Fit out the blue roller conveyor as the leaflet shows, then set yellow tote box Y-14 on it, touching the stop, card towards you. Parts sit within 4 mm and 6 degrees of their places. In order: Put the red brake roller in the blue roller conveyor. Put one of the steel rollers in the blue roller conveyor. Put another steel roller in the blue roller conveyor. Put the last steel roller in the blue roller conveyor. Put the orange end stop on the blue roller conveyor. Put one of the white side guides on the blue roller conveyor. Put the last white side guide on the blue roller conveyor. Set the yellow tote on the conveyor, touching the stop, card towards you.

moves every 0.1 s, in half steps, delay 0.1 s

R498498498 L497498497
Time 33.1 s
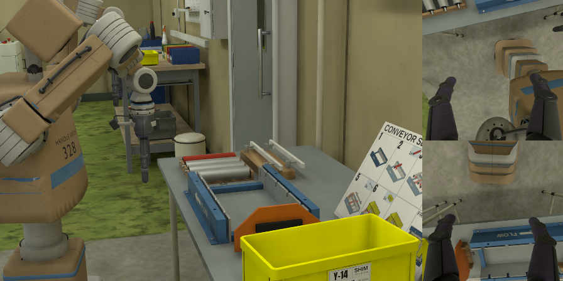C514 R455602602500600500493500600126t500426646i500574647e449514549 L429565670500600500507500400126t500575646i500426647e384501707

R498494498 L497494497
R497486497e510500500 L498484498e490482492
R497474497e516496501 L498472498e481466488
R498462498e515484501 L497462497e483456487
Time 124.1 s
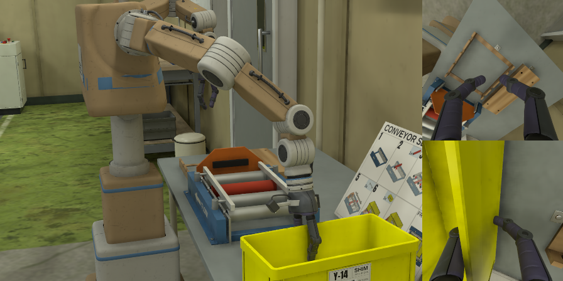C514 R552636538509596474468527591000t500493645i500507646e506529557 L496590762500600500558500582024t500521646i500480647e464497798

R498464500
R497434503
R497408513498506498500
R496390528498514500500
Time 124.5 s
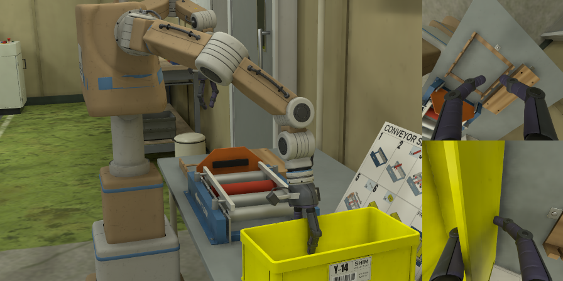C514 R552628538509596475468527591000t500493645i500507646e502523553 L496590762500600500558500582024t500521646i500480647e464497798

R495398554498524500500
R495416579498536500500
R494444593496544501500e548478541
R494464606498550500500e562478558 Le503500497
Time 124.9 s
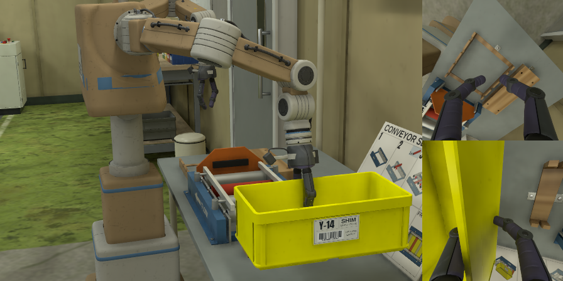C514 R551609551504596473487527595000t500493645i500507646e505516554 L496590762500600500558500582024t500521646i500480647e464497798

R491480610498552500500e567476572 Le503502497
R491490608498552500500e564476580 Le503504497
R490492606498552500500e560480587 Le503502497
R489494609498552502500e554484587
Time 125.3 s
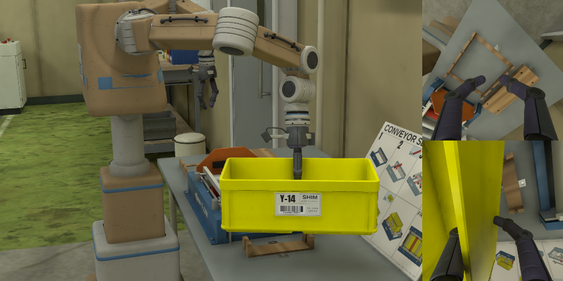C514 R549607571496596473519527594000t500493645i500507646e514512565 L496590762500600500558500582024t500521646i500480647e464497798

R489494611498554502500e548490588
R490494606498552502500e539494588
R491494608498552500500e533500587
R488494607498550500500e526504582
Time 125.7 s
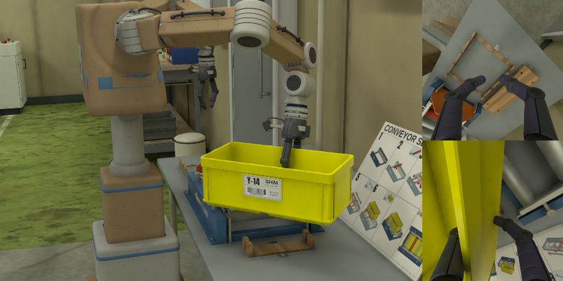C514 R548606594485596477553527580000t500493645i500507646e523510581 L496590762500600500558500582024t500521646i500480647e464497798

R488496607500552502500e521506579
R490496606500552502500e517506580
R490496605500550500500e510508576
R489496609500548500500e508510576
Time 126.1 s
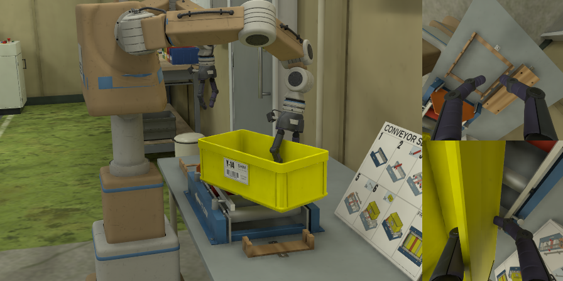C514 R546606616478596484579527555000t500493645i500507646e528510596 L496590762500600500558500582024t500521646i500480647e464497798

R486498607500544502500
R488500607500538502500
R488504588500526502500
R490504566500514502500
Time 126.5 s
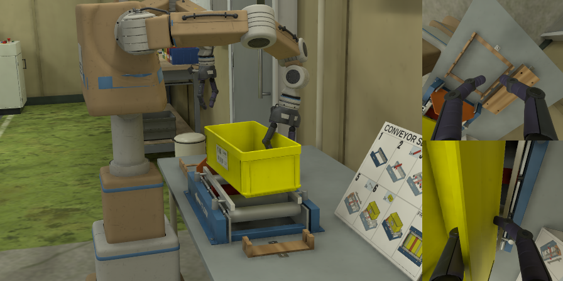C514 R544607640474596492592527527000t500493645i500507646e529513611 L496590762500600500558500582024t500521646i500480647e464497798

R493500534
R496496509500502500500
hold
R497496495500500502500
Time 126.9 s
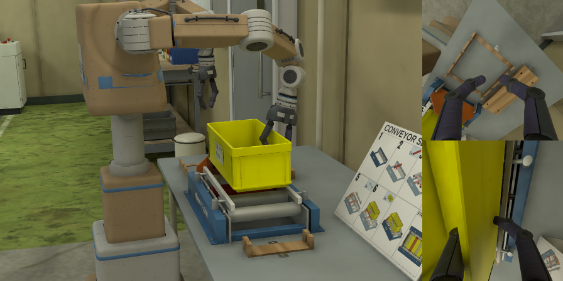C514 R543608649474596494594527520000t500493645i500507646e528516618 L496590762500600500558500582024t500521646i500480647e464497798

hold
hold
hold
R493494497499500504500
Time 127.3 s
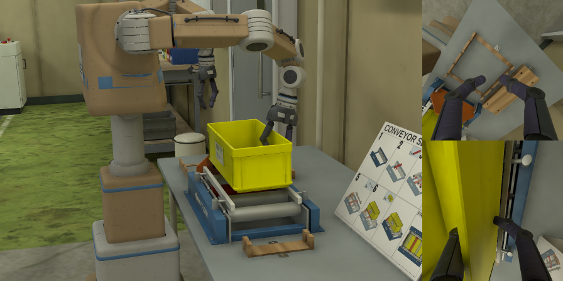C514 R543608649474596494594527521000t500493645i500507646e528516618 L496590762500600500558500582024t500521646i500480647e464497798

R493498495
R490502494
R490506492
R490506494
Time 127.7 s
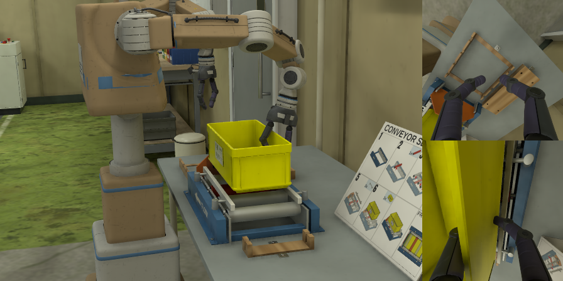C514 R543609649473596494594528520000t500493645i500507646e528517618 L496590762500600500558500582024t500521646i500480647e464497798

R493510497
R496516499
R496522501
R496524501
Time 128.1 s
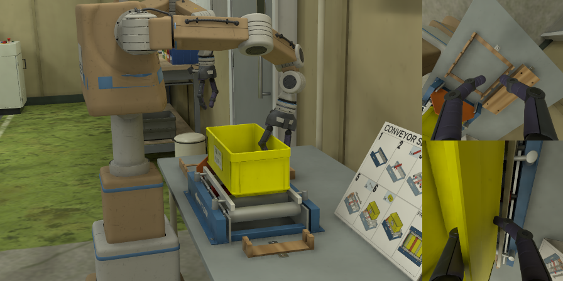C514 R542612649473596494594528520000t500493645i500507646e528519619 L496590762500600500558500582024t500521646i500480647e464497798

R495520503
R491512506
R493502508
R493498508
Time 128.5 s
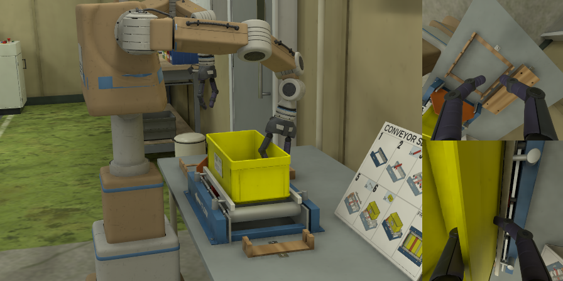C514 R542618650473596494594528520000t500493645i500507646e527523622 L496590762500600500558500582024t500521646i500480647e464497798

R493496506
hold
hold
R494496499t500517491i500475486
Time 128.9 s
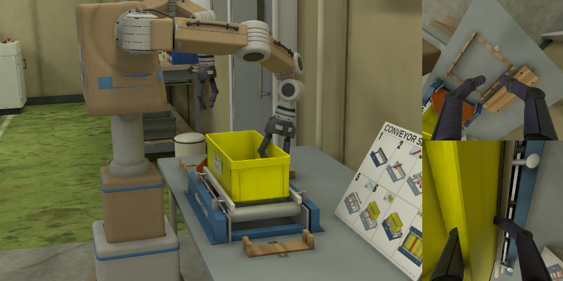C514 R542618651472596494594528520000t500493645i500507646e527523623 L496590762500600500558500582024t500521646i500480647e464497798

Rt500499500i500499500
Rt500498500i500502500
Rt500496500i500503500
Rt500490500i500510500
Rt500475499i500524499
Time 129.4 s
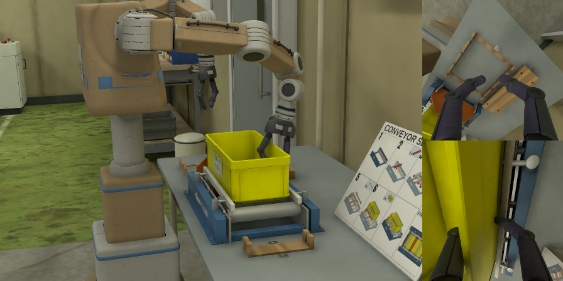C514 R542618652472596494594529520005t500489646i500511646e527523623 L496590762500600500558500582024t500521646i500480647e464497798

Rt500479500i500524499
Ri500516500
Ri500506501
Ri500501501
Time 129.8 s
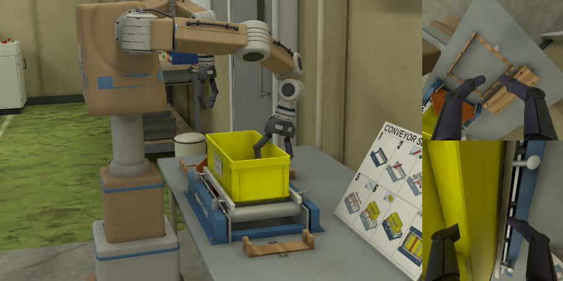C514 R542618652472596494594529520050t500467646i500533646e526523624 L496590762500600500558500582024t500521646i500480647e464497798

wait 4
R495494497
hold
R497478497
R497450497
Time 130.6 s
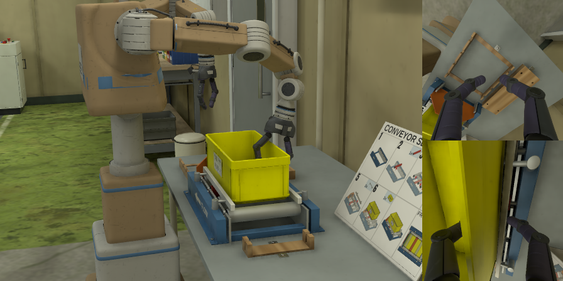C514 R541617652472596494594529520051t500466646i500533647e527523623 L496590762500600500558500582024t500521646i500480647e464497798

R497420497e506436489
R495396497e503416487
R497378497e494404493
R496376499e486406501
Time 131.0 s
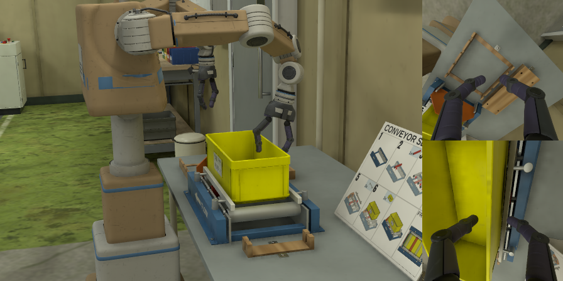C514 R542599652473596494594528520051t500466646i500533647e527505618 L496590762500600500558500582024t500521646i500480647e464497798

R497388497e481416508
R495416497e482442512
R496444499e485460514
R497476497e492484512
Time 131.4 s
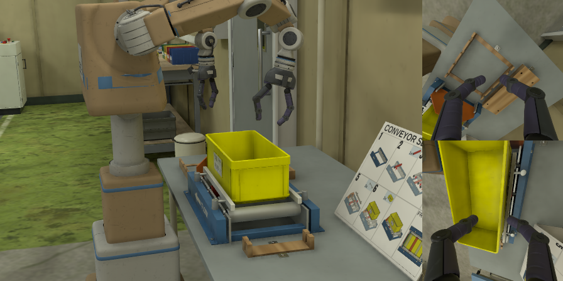C514 R542579652473596494594528520051t500466646i500533647e524492618 L496590762500600500558500582024t500521646i500480647e464497798

hold
hold
hold
hold
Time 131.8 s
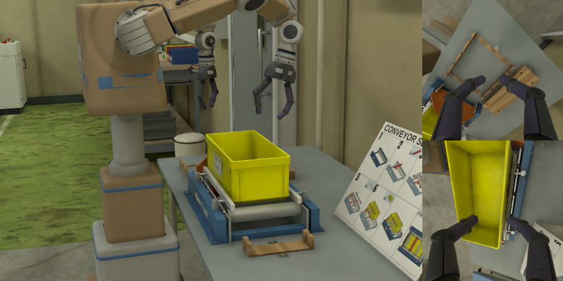C514 R542576652472596494594529520051t500466646i500533647e523490619 L496590762500600500558500582024t500521646i500480647e464497798

hold
R495500495
hold
hold
R495498497
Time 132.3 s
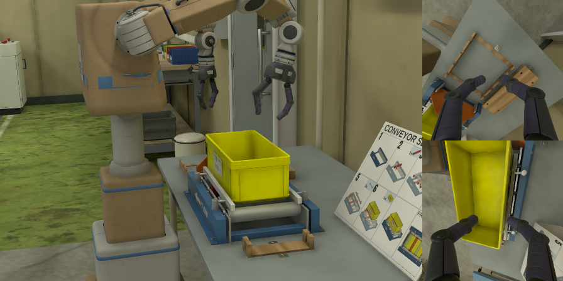C514 R541577651472596494594529520051t500466646i500533647e524490618 L496590762500600500558500582024t500521646i500480647e464497798

hold
hold
hold
hold
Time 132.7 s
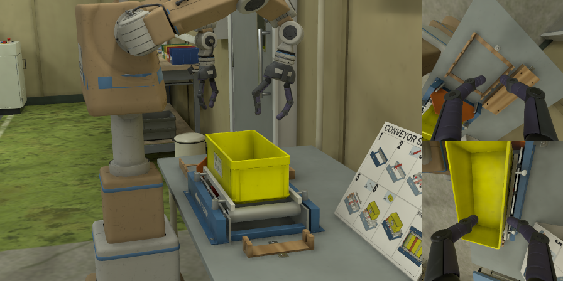C514 R541577651472596494594529520051t500466646i500533647e524490618 L496590762500600500558500582024t500521646i500480647e464497798

hold
hold
hold
hold
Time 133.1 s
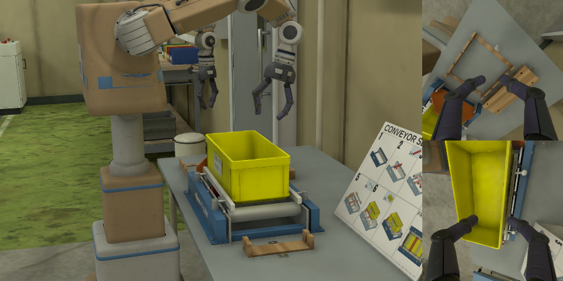C514 R541577651472596494594529520051t500466646i500533647e524490618 L496590762500600500558500582024t500521646i500480647e464497798

done
